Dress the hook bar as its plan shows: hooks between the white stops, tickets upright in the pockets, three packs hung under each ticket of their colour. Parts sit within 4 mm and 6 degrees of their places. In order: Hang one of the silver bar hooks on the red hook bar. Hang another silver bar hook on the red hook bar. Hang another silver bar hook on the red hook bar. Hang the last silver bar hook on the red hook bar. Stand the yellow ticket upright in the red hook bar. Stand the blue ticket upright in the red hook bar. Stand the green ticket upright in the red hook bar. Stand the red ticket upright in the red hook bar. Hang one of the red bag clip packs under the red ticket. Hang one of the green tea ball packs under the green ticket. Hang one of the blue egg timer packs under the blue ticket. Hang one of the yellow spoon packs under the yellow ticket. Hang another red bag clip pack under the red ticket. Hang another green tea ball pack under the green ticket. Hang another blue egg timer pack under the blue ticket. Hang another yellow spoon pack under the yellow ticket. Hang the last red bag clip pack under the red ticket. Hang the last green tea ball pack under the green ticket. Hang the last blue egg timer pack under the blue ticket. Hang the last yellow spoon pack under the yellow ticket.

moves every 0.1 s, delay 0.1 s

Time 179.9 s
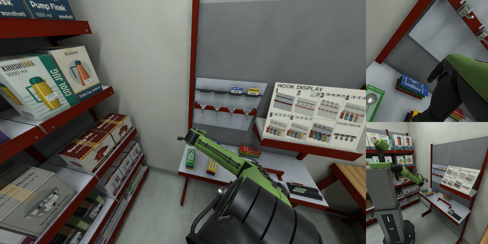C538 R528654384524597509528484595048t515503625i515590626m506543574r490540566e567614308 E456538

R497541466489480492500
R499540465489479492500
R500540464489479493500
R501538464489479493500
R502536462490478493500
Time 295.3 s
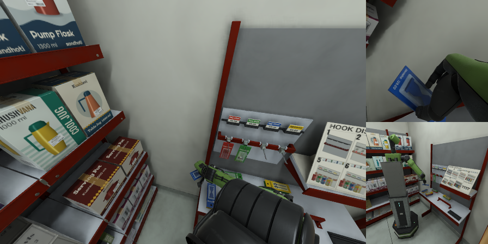C538 R524697364512597522447488584025t515519624i515574625m506545563r490542556e576621285 E456538

R454480500509485503500
R454478500510485503500
R455477500511486503500
R456475500512487503500
R457473500513487503500
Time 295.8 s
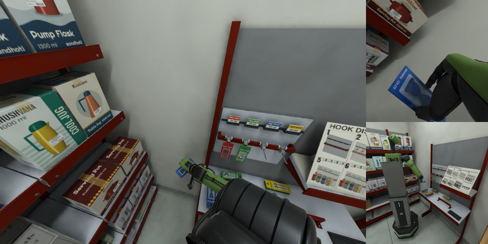C538 R499685365499591541427471562025t515519624i515574625m506545563r490542556e568627282 E456538

R459472500514488502500
R460471500514489502500
R461468501515490503500
R463467500515491503500
R465466500516492502500
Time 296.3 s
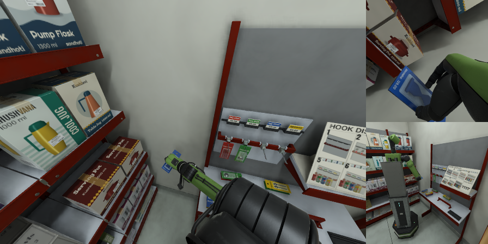C538 R477669366485577562419455536025t515519624i515574625m506545563r490542556e558633280 E456538

R465464500517493502500
R467463500517494502500
R469462500517495503500
R472462500517496503500
R476464500516497502500
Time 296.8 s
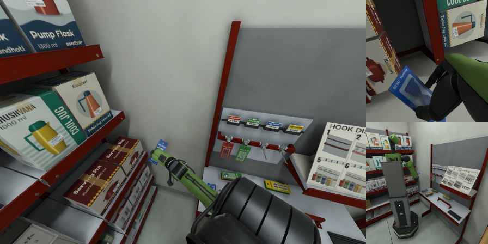C538 R459648367474554580418444511025t515519624i515574625m506545563r490542556e546637279 E456538

R480468500514498502500
R484474499511499502500
R489481499508499502500
R493487499506500501500
R497493500
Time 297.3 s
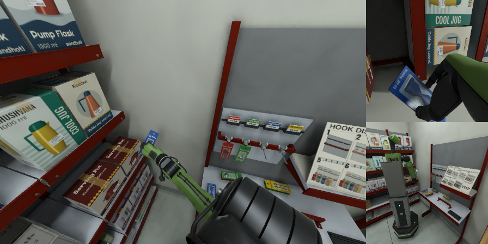C538 R449633367470535589419441496025t515519624i515574625m506545563r490542556e538638278 E456538

hold
hold
hold
B498500501
B493500504
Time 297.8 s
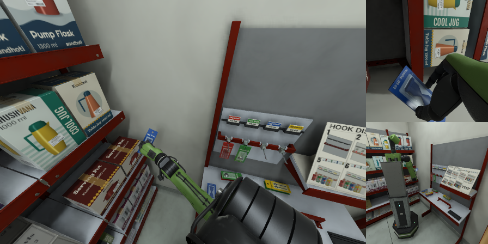C538 R449633367470534589419441496025t515519624i515574625m506545563r490542556e538638278 E456538

B485500508
B477500513
B470500517
B463499521
R500499498 B455499525
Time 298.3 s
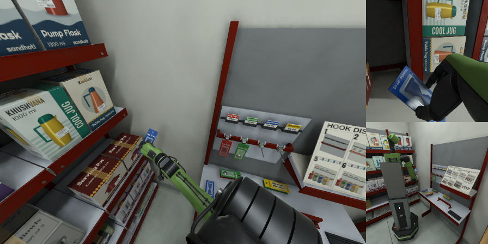C538 R449633367470534589419441496025t515519624i515574625m506545563r490542556e538638278 E456538

B449499527
B444498530
B440498534
B435498535
B432498536
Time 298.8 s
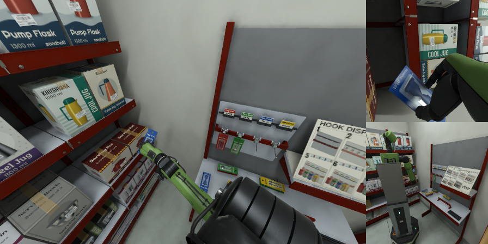C538 R449633367471534589419441496025t515519624i515574625m506545563r490542556e538638278 E456538

B429497538
B428497539
B427497539
Rt499510498r500501500 B427497538
B428497538
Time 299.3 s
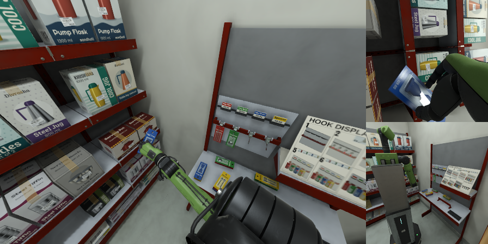C538 R449632367471534589419441496025t515519624i515574625m506545563r490542556e538638278 E456538

B430497537
B433498535
B437498532
Rt501510498 B442498532
B447498530
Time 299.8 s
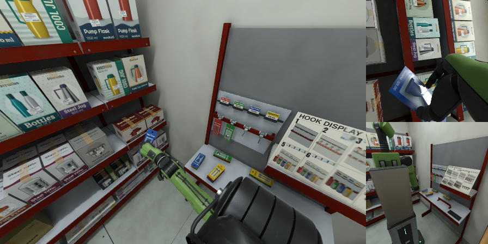C538 R449632367470534589420441496025t514519624i515574625m506545563r490543556e537639279 E456538

B453499525
B459499521
B465499518
R500501502 B472499515
Rt502510499 B481499510
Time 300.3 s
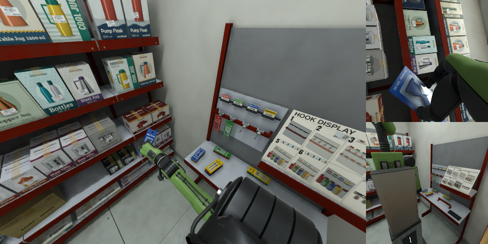C538 R449632367470534589420441496025t514519624i515574625m506545563r490543556e537638279 E456538

B489500505
R498501502500500500500 B496500501
B500500494
B501500484
B500500473
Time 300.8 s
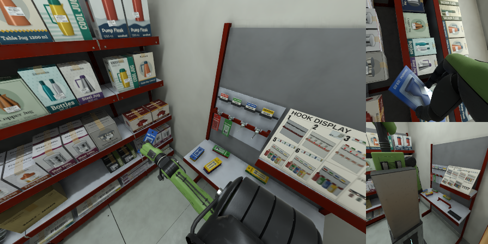C538 R449633367470534589419441496025t515519624i515574625m506545563r490543556e538638278 E456538

R503499499 B500500462
B500500451
R502500500 B500500442
B500500435
B500500430
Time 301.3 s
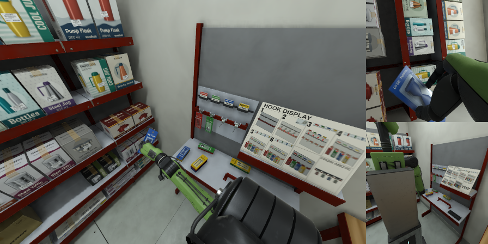C538 R449633367470534589420441496025t515519624i515574625m506545563r490543556e538638278 E456538

B500500425
R501499500 B500500421
B500500419
B500499419
B499499421
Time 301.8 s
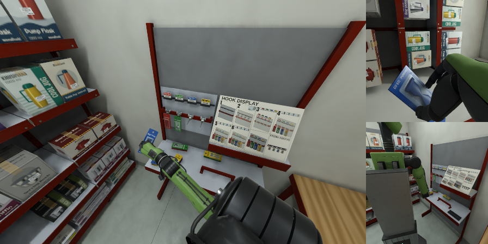C538 R450632367470534589420441496025t515519624i515574625m506545563r490543556e539638279 E456538

B499499424
B500499429
B500499436
B500499443
R498500500 B500499452
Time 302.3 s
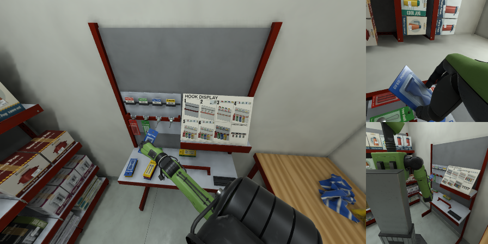C538 R450632367470534589420441496025t515519624i515574625m506545563r490543556e539638279 E456538

R498500499 B500499461
B499499472
B499499483
R498500499
hold
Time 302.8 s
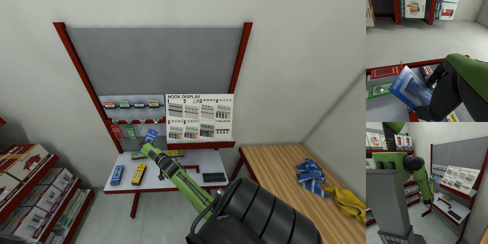C538 R449632367470534589420441496025t515519624i515574625m506545563r490543556e538638278 E456538

hold
hold
hold
B500500500
R500502500
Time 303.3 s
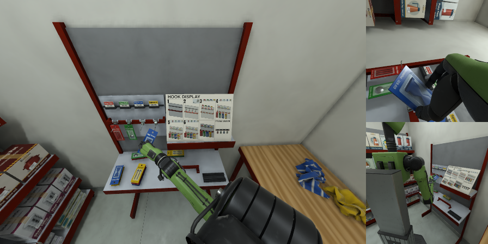C538 R449633367470534589420441496025t515519624i515574625m506545563r490543556e538638278 E456538

R500508500e500508500
R500517500e500517500
R500524500e500522499
R500526500e499522499
R500524500e500522499
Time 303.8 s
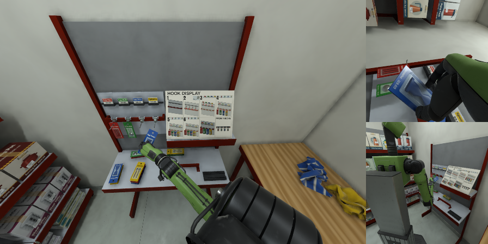C538 R449634367470534589419441496025t515519624i515574625m506545563r490543556e538638278 E456538

R500521499e500522500
R500520499e500521500
R500520500e500521500
R500519500e500521501
R500515500e500521502
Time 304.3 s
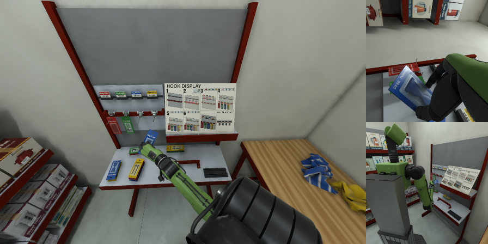C538 R449634367470534589420441496025t515519624i515574625m506545563r490543556e538637278 E456538

R500508500e500514501
hold
hold
hold
hold
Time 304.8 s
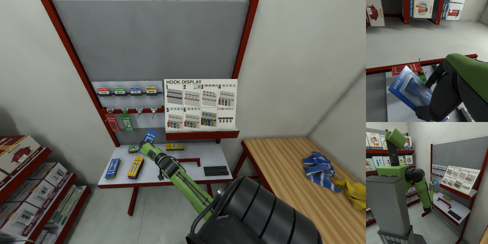C538 R449632367470534589420441496025t515519624i515574625m506545563r490543556e538638278 E456538

R498501502502500499500
R495501505506501497500
R490501511511502494500
R485500515516503491500
R482499518520504489500
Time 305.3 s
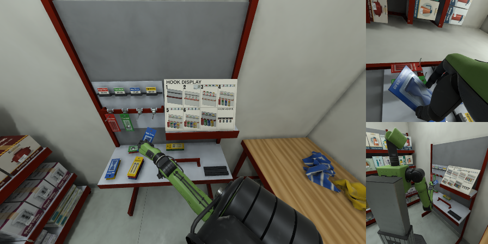C538 R445632372475522594415449489025t515519624i515574625m506545563r490543556e532639280 E456538

R481499519521505488500
R481499519521505487500
R481498518521506487500t499510498
R481498517521506486500
R482499517519507486500
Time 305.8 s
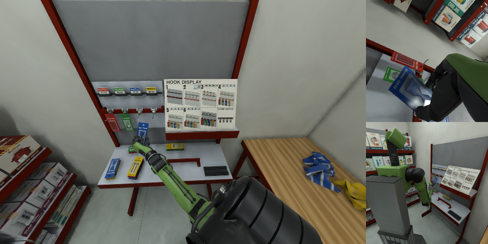C538 R436630382486488598404476484025t514519624i515574625m506545563r490543556e517636286 E456538

R485501517517506486500
R488502516514506487500
R492503512510505489500
R495503509506503492500t501510499
hold
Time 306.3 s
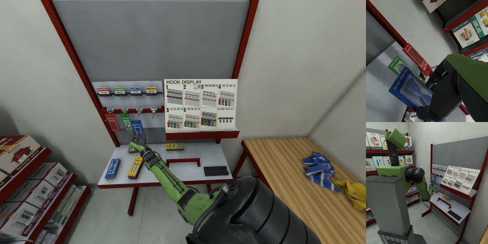C538 R430631389491468594401500490025t514519624i515574625m506545563r490543556e508632292 E456538

hold
R500500500500500499500
R500500500
hold
R500501500
R500501504499500501500
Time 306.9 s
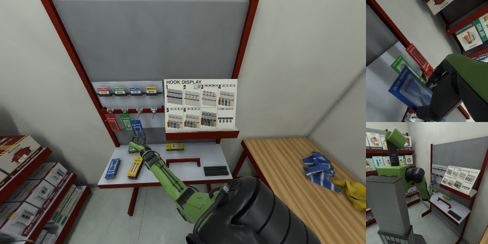C538 R430631389490467594400502490025t514519624i515574625m506545563r490543556e508632292 E456538

R499500509
R499500512
R499501512499500501500
R500502511t502510498
R500501510
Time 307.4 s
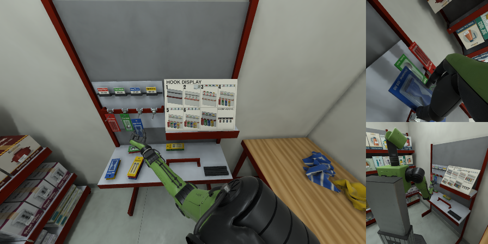C538 R429631394491469595400500491025t514519624i515574625m506545563r490543556e505630297 E456538

R499501509500501500500
R498501510
R499501512
R499500514
R499500515499501501500
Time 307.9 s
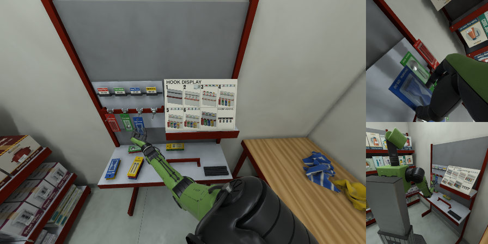C538 R429632400493469595400499492025t515519624i515574625m506545563r490543556e502626302 E456538

R498500515
R499500514500501500500
R499500512500501500500
R499500509
R499499507
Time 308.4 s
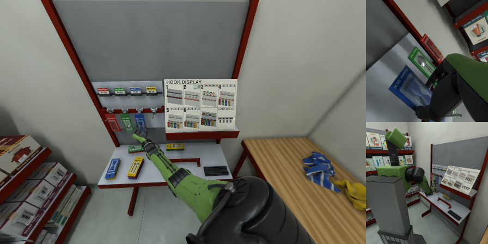C538 R428632407495469595400498494025t515519624i515574625m506545563r490543556e498620309 E456538

R500499505
R500500502500500500500
hold
hold
R499499500500500498500
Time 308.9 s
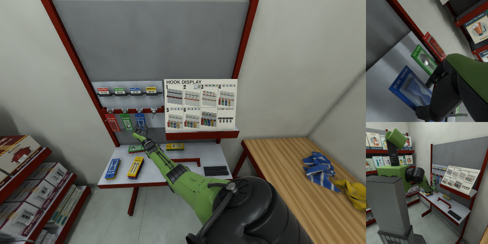C538 R428632409495469595400498494025t515519624i515574625m506545563r490543556e497618310 E456538

R499499501500501497500
R500501500
R500502500
hold
R500501500t500507499i501492498
